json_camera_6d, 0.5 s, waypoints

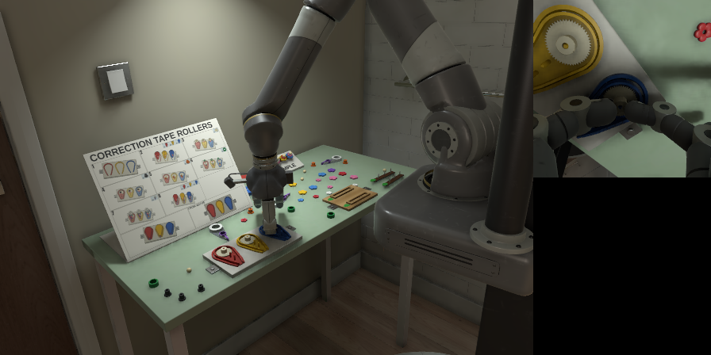R 9 123 1095, 7 88 47, -3 -47 88, 6, tips 0 -17 158, 30 109 170, 0 12 160, -30 103 172. Base. Camera 569, -7 -92 -39
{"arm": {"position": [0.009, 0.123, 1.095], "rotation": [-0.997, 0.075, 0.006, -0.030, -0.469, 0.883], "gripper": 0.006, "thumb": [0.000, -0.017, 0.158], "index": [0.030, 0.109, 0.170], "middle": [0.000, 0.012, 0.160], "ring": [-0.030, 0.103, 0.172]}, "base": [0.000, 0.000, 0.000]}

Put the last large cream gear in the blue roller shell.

{"arm": {"position": [0.009, 0.120, 1.093], "rotation": [-0.997, 0.075, 0.007, -0.029, -0.469, 0.882], "gripper": 0.011, "thumb": [0.000, -0.021, 0.158], "index": [0.030, 0.110, 0.170], "middle": [0.000, 0.015, 0.160], "ring": [-0.030, 0.103, 0.172]}, "base": [0.000, 0.000, 0.000]}
